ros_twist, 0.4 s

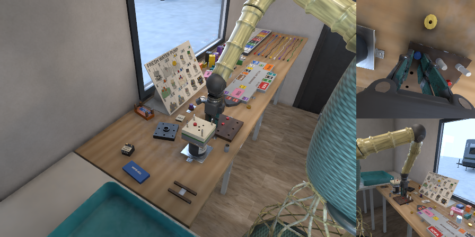R 600 -66 39, 0 0 -100, 9 -100 0, 21. Base. Camera 193 676 744, 50 -60 -63, -77 -64 0

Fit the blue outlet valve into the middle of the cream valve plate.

twist: {linear: {x: -0.001, y: 0.001, z: 0.007}, angular: {x: 0.00, y: 0.00, z: 0.00}}
gripper: {position: 0.009}
cmd_vel: {linear: {x: 0.000, y: 0.000}, angular: {z: 0.000}}
